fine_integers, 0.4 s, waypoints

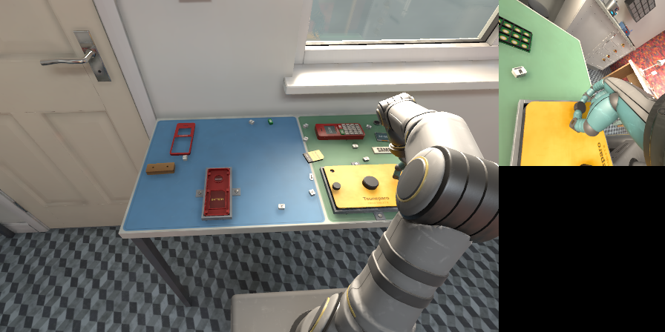R 382 -273 824, 1 1 -100, -68 -73 -1, 8, tips 14 25 91, 16 52 92, 6 38 52. Base. Head -3 48. Camera 18 154 1327, 67 -4 -74, -5 -100 0
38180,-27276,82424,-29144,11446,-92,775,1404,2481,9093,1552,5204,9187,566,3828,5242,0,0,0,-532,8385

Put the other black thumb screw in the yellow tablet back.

38191,-27094,82277,-19614,24460,32,0,1516,3555,8647,1714,4089,8598,568,3830,5233,-3,-2,0,-560,8386
